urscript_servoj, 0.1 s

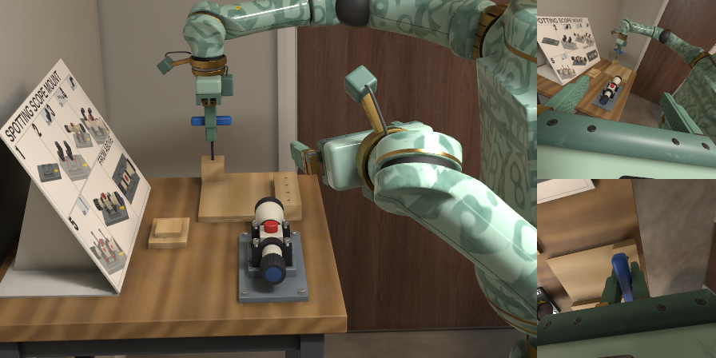R joints 106 48 -107 64 -111 100 -16, 582 -407 105, -1 0 -100, 0 -100 0, 15. L joints 20 63 18 113 -68 90 -67, 397 285 327, 19 -96 -18, -97 -21 10, 110. Torso joints 319. Base. Camera 510 1241 666, -2 -93 -37, -100 3 -1
servoj([1.8507, 0.8301, -1.8601, 1.1167, -1.9423, 1.7530, -0.2809]) # right
rq_move(221) # right
servoj([0.3520, 1.1031, 0.3164, 1.9764, -1.1916, 1.5668, -1.1683]) # left
rq_move(0) # left
set_torso([0.319])
set_base([0.000, 0.000, 0.0000])

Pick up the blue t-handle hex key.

servoj([1.8745, 0.8264, -1.8652, 1.1112, -1.9446, 1.7799, -0.2961]) # right
rq_move(255) # right
set_base([0.000, 0.000, -0.0003])
